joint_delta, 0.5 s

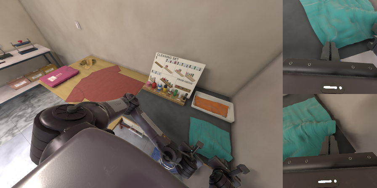R joints -30 7 -14 122 35 -38 -2, 439 -258 21, 75 -25 -62, -32 -95 0, 2. L joints 51 14 -107 104 12 -80 -94, 404 -105 22, 71 -17 -68, -23 -97 0, 2. Torso joints 815. Base. Head 38 48. Camera 116 47 644, 52 41 -75, 62 -79 0

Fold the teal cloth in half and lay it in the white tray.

R532497500513507459473501 L523514509518493504492501 B500500500
